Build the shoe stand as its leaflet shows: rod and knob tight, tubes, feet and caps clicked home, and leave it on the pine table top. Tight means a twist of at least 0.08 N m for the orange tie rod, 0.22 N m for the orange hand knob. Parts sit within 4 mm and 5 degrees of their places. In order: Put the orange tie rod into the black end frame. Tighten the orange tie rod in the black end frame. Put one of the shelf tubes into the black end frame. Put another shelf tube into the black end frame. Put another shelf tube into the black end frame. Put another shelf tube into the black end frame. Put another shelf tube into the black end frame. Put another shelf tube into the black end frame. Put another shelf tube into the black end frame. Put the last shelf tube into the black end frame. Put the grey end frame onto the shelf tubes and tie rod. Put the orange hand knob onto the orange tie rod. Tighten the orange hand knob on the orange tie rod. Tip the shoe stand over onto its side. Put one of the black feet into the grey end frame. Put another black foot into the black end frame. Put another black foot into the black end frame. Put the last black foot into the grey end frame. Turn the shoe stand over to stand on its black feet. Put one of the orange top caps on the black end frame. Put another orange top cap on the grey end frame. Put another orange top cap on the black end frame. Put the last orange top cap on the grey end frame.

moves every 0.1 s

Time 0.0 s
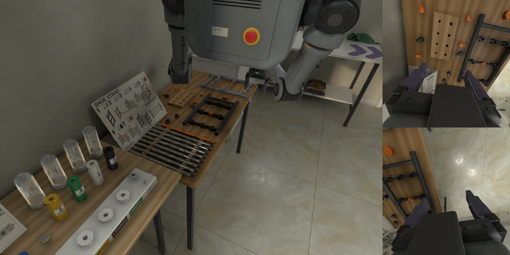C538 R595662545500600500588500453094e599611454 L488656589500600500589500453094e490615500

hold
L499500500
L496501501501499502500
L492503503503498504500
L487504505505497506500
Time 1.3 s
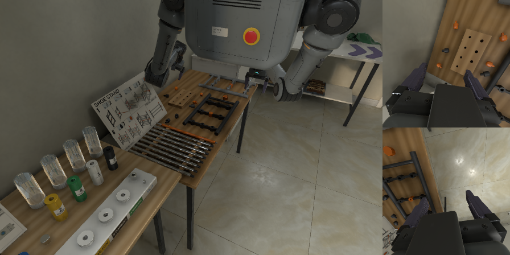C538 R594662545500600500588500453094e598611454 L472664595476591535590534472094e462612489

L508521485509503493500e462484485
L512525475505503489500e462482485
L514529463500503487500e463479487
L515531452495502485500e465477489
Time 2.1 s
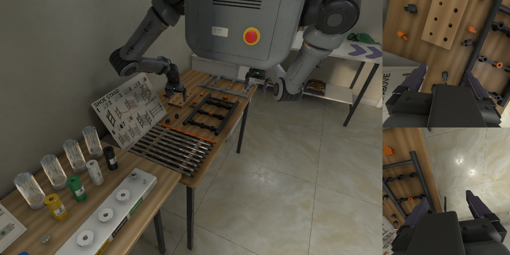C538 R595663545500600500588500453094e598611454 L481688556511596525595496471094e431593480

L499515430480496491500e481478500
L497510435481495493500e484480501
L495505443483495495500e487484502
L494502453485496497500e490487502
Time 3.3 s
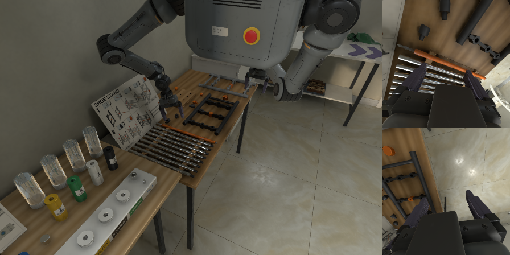C538 R594663545500600500588500453094e599611454 L479692517523596488596475488094e422581481

L517498491494485497460
L525493493489475497500
L530489499485467498460
L527491498483463500460
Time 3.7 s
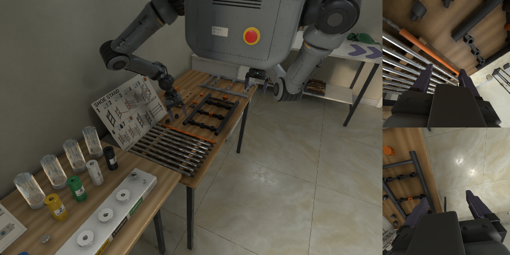C538 R594663545500600500588500453094e599611454 L489690514532593483593473527058e426587477

L521497492482461501465
L518506485481461501500
L517514482481464501500
L517521482484473502500
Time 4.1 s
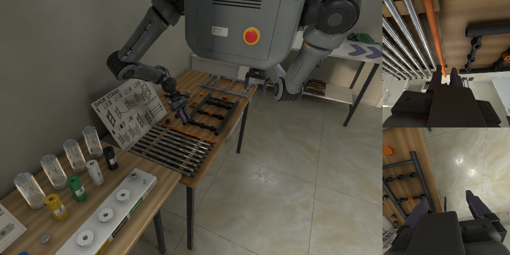C538 R594663545500600500588500453094e599611454 L497692509542588478561491578023e434594470

L516525485489482502500
L512521490495491501500
L506514495499497500500
L502506499
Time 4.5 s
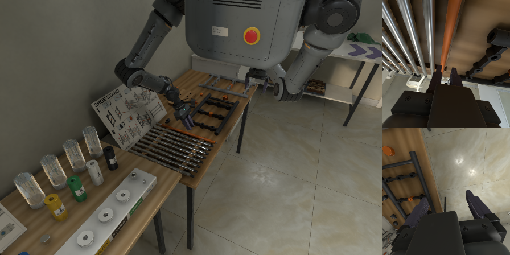C538 R595662545500600500588500453094e599611454 L502700504544587476547500588023e440599467

L501501500
L500500500
hold
hold
L502508493
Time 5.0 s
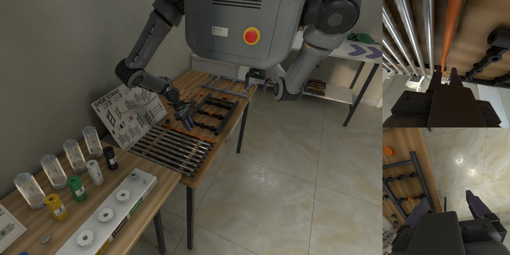C538 R594663545500600500588500453094e599611454 L503701504544587477547500588023e441600467

L504516488
L507518488
L508516494
L507512497
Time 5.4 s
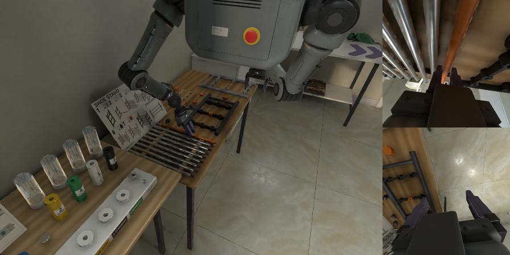C538 R594663545500600500588500453094e599611454 L505708499544587476547500588023e444602466

L504508498500500500477
L501505499
L501502500
hold
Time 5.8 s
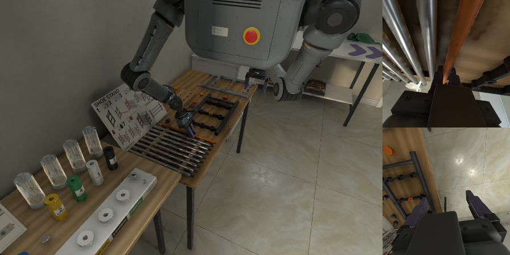C538 R594663545500600500588500453094e599611454 L506711499544587476547500588018e446603466

hold
hold
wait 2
R514500496502499498500 L500486500
R529499491503498495500 L500473501
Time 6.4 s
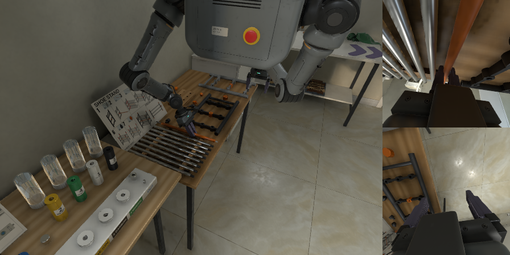C538 R599662543502600502589499454094e600612453 L506706499544587477547500588015e445602465

R544499485505497492500 L502468503502503498500
R554499484506497489500 L506468509506508494500
R558499482506496488500 L512468520514516487500
R559498482507495489500 L517468530521524482500
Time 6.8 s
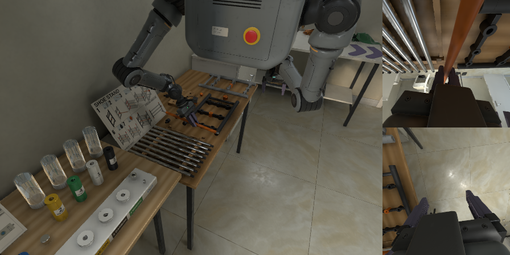C538 R622662536518598511590488459094e613614441 L510692505552583481561479577015e439598465

R558499481506495489500 L521470535526527480500
R558499480504495490500 L524473536528527481500
R557498480503494492500 L521479531525523485500
R553498481502495494500 L516486523520517490500
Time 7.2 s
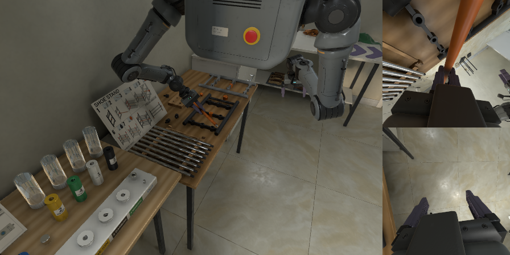C538 R648661527530593519591478466094e626613427 L520682519567574488572440534015e436596473

R540499484501496496500 L509493512511508495500
R527499488500497497500 L503498503504502498500
R514499494
L499500500
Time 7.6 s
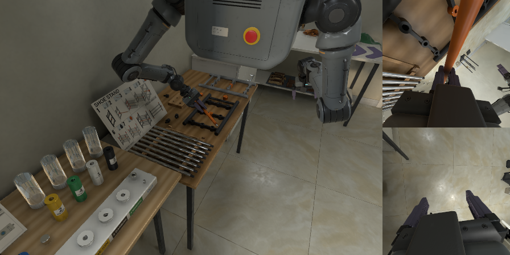C538 R658661522532592521592475469094e628613422 L521680521569572490571435527015e436597474

hold
hold
hold
B501498505
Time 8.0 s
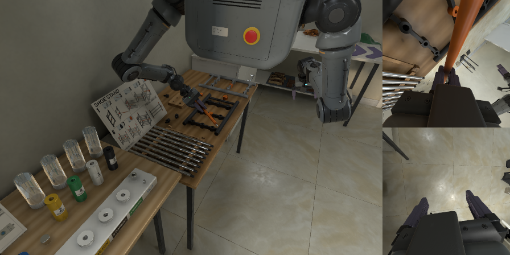C538 R658661522532592521592475469094e628613422 L521680521569572490571436527015e436597474

B503493513
B505488523
B506484532
B508481540
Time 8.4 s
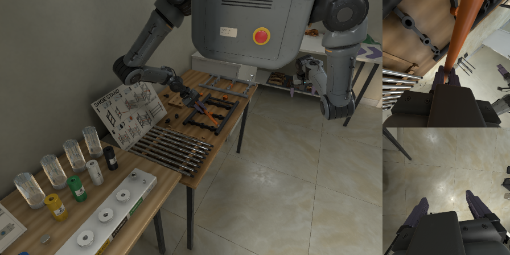C538 R657661531531592523594475476094e635613427 L521680519569572496569436533015e439597467

B510477548
B512473555
B514470562
B515467567
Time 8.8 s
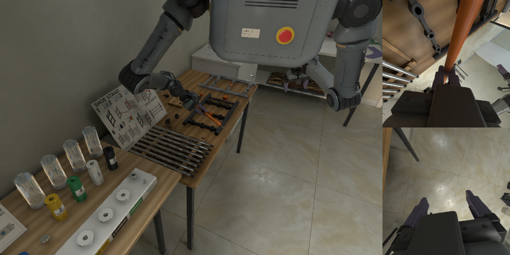C538 R653661550526592528596475493094e648613443 L521680513569572508562436545015e449597449

B516465572
B517463576
B518462578
B518462579
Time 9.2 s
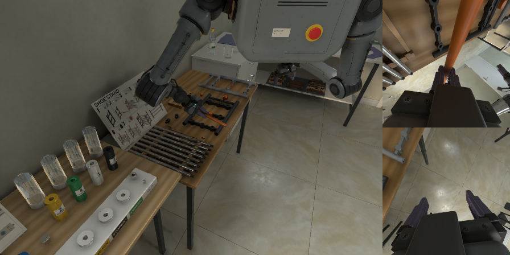C538 R643661573519592533595475516094e663613467 L523680507565572524550436558015e468597427

B518462579
B518463578
B517463577
B516464574
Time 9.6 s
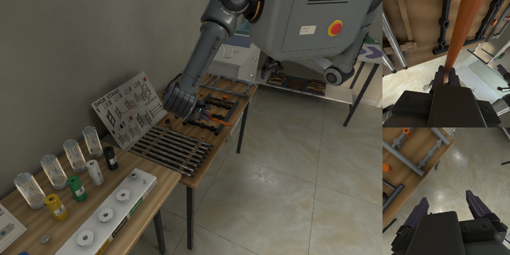C538 R629661591511592537590475536094e672613496 L526680501559572537537436567015e492597410

B515467569
B514469564
B513472558
B511475551
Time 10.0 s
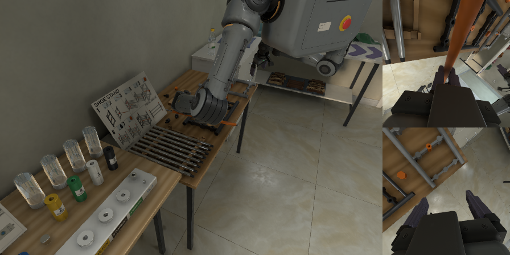C538 R611661607503592538580475555094e674613521 L530680497549572549521436574015e515597400

B509479544
B508483536
B506487526
B503491517
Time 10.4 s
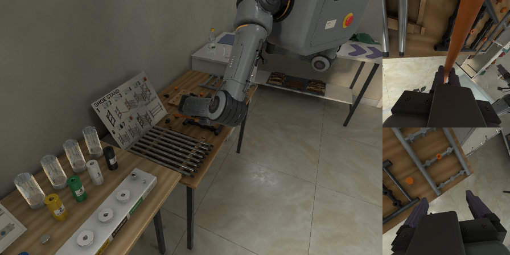C538 R601661613499592538574475563094e673613535 L532680495544572554513435575015e528597397

B501496508
hold
hold
hold
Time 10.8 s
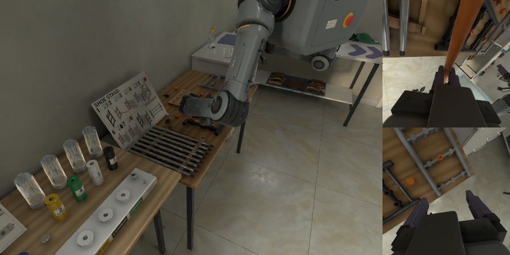C538 R600661613499592538573475563094e672613537 L532680494543572554513436575015e530597397

hold
L497496509506506505500
L493491520512512510500
L491487532517518515500
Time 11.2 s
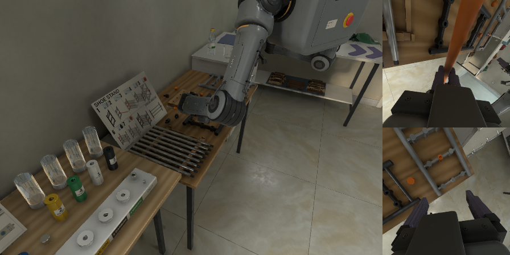C538 R601661613499592538573475563094e672613537 L531678500543570557529429564015e528597398

L491486539520522520500
L493486543521523522500
L496487545521524523500
L500487546521524524500
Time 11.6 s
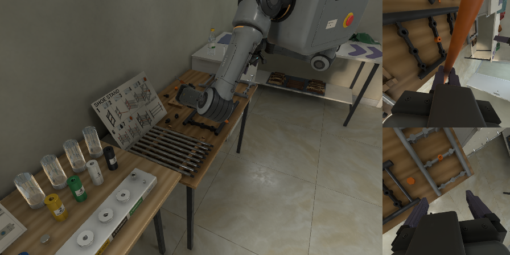C538 R601661613499592538573475563094e673613537 L529672520543564563570432522015e520600408

L503487546521522524500
L506488545522521524500
L508489544523521525500
L509491543523519526500
